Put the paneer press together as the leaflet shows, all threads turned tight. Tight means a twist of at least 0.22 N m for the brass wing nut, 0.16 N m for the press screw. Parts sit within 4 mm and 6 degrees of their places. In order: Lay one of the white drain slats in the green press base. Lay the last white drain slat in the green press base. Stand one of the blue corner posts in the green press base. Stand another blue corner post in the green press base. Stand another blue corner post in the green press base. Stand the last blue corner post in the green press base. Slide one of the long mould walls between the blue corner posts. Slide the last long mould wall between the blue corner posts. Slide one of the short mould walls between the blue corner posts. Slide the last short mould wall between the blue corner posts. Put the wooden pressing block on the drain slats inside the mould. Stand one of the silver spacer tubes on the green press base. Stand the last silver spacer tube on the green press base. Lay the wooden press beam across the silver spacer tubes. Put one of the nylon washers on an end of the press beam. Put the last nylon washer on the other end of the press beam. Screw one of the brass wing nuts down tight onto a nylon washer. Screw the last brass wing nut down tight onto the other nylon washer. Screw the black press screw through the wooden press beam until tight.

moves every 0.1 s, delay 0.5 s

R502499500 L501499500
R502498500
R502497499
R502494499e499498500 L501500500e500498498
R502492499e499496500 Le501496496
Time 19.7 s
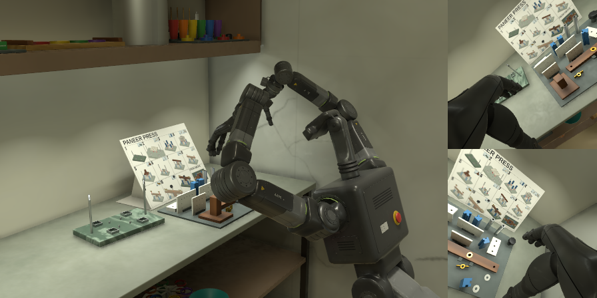C514 R534591741500600500423500563096t515488623i521606624m504606625r487607622l472604602e617585743 L506601646500600500577500437096t515512623i521394624m504394625r487393622l472396602e508600570

R502489499e499493499 Le501494495
R502489499e500492499 Le501494495
R502487500e500489498 Le501492494
R502486500500500501500e501487497 L501500501e502491493
R502484500e501486496 Le503490492
R502483500e501484496 Le503489492
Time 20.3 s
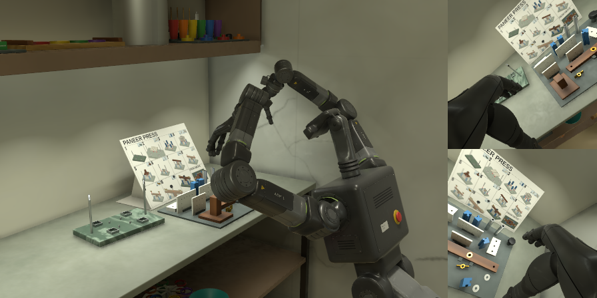C514 R534589740500600500422500563096t515488623i521606624m504606625r487607622l472604602e617584743 L505601646500600500577500437096t515512623i521394624m504394625r487393622l472396602e508599569

R502481500e501481495 Le503487491
R502479499e501480494 Le503486490
R501479500e500479494 Le504486490
R501478500e500478493 L501500500e504485490
R501477501e501477493 Le504485491
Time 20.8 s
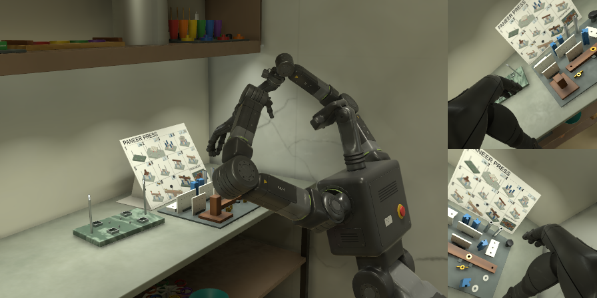C514 R535583740500600500423500563096t515488623i521606624m504606625r487607622l472604602e618578741 L505601646500600500577500437096t515512623i521394624m504394625r487393622l472396602e509595566

R502477501e501477493 Le504485491
R501476500e500477492 Le504484492
R501475500e499477492 Le504484492
R501474500e499476492 Le504484492
R501474501e500475492 Le504483493
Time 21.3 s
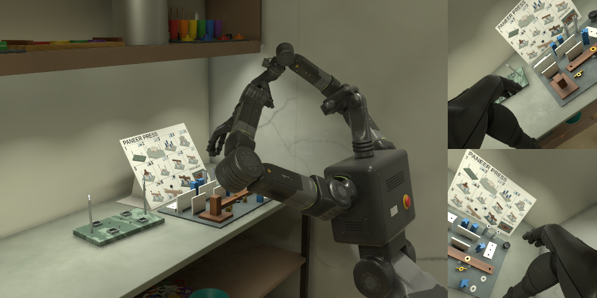C514 R535573740500600500422500563096t515488623i521606624m504606625r487607622l472604602e619568738 L505601646500600500577500437096t515512623i521394624m504394625r487393622l472396602e511588561

R502475501e500476492 Le503483493
R502476501e500477493 Le503484494
R501478500e499478494 Le503484494
R501478500e500478494 Le503483494
R501478500e499478494 Le503483495
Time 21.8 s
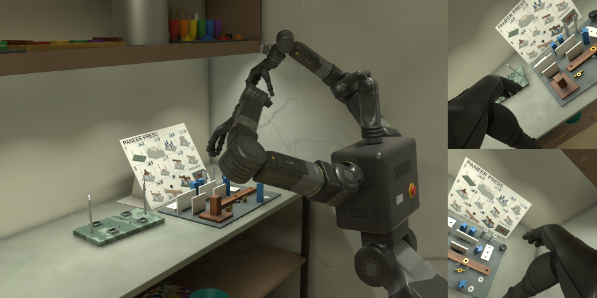C514 R535561740500600500422500563096t515488623i521606624m504606625r487607622l472604602e619557734 L505601646500600500577500437096t515512623i521394624m504394625r487393622l472396602e513580557

R502479501e500479495 Le502485496
R502479501e500479495 L502498500e502485496
R502479501e500479495 Le502485496
R501480500e499480495 L502498500e502485497
R501480500e498481496 Le501486497
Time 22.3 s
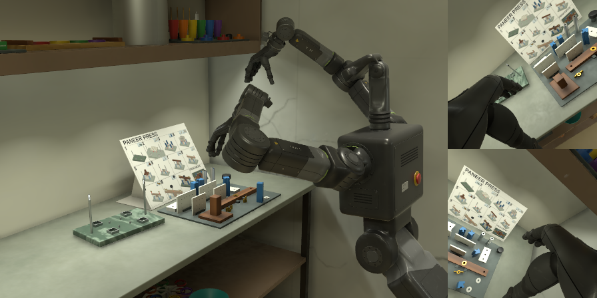C514 R534550740500600500423500563096t515488623i521606624m504606625r487607622l472604602e619545731 L505601646500600500577500437096t515512623i521394624m504394625r487393622l472396602e515572554

R502480501e499481497 Le501485497
R502481501500500500500e500480498 Le501485498
R502483501e501481499 Le501485498
R502485500e501482500 L502498500e500485498
R502486500e501484501 Le500487499
